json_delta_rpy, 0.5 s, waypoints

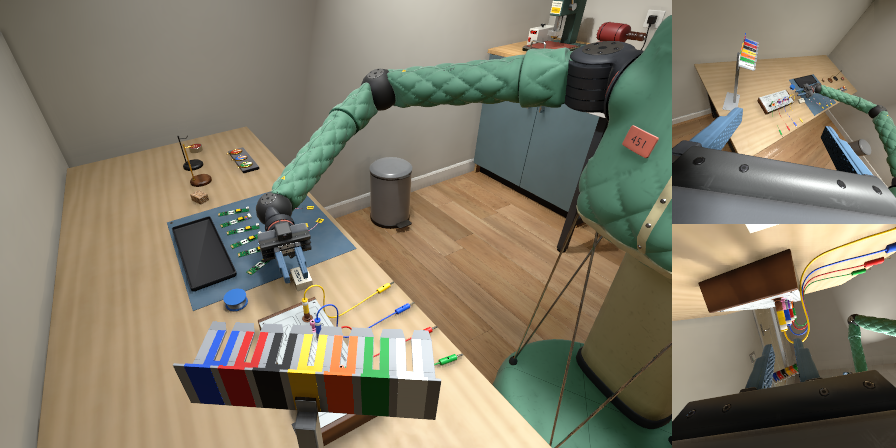R 833 -159 894, -1 98 -18, -100 -1 0, 28. L 490 373 1369, 63 -56 -54, -54 -81 22, 110. Camera 905 470 1453, -21 -79 -58, -95 30 -6

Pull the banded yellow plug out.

{"right": {"position": {"x": -4.3, "y": 42.0, "z": -31.6}, "rotation": {"roll": 0.2, "pitch": -0.2, "yaw": 0.0}}, "left": {"position": {"x": 0.0, "y": 0.3, "z": -0.7}}}
